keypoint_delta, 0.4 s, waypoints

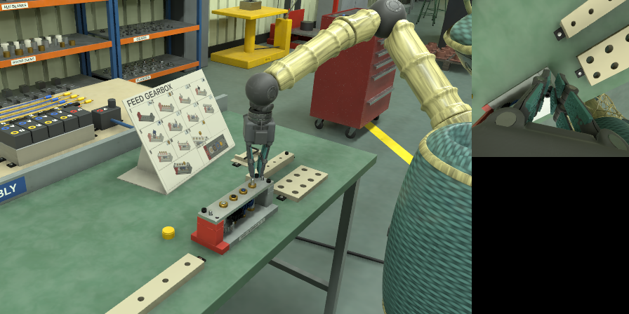R 84 595 1164, 0 100 0, 100 0 9, 12. Base. Camera 1527, 2 44 90, 100 -4 0

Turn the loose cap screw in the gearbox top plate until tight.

R491500497493500478509499522 B500500500
